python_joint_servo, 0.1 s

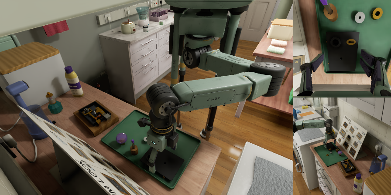R joints -48 99 83 99 80 95 53, 738 -18 36, 0 0 -100, -97 25 0, 100. Torso joints 553. Base. Camera 1054 85 549, -72 -33 -61, -38 93 -6
arm.servo_j([-0.843, 1.735, 1.455, 1.727, 1.390, 1.657, 0.927])
arm.gripper.move(0.100)
torso.move(0.553)
base.move(0.000, 0.000, 0.000)

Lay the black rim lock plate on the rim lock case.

arm.servo_j([-0.846, 1.728, 1.462, 1.736, 1.397, 1.649, 0.922])
